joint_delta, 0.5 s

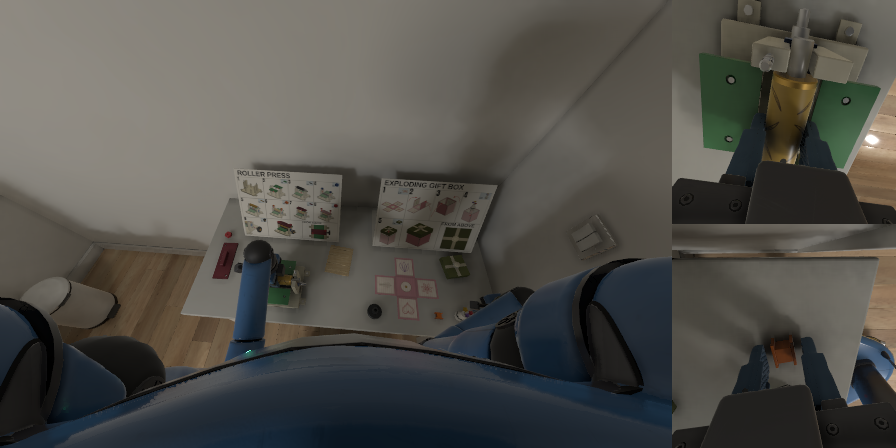R joints 67 -2 94 0 -92 21, 214 -533 23, 0 0 -100, -100 -3 0, 34. L joints -4 -9 113 0 -103 -94, 377 195 85, 0 0 -100, -99 15 0, 35. Torso joints 770. Base. Camera 99 -4 882, 53 -3 -85, -6 -100 0

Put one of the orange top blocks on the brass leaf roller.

R500501506501492500466 L500500506500492500511 B500500500
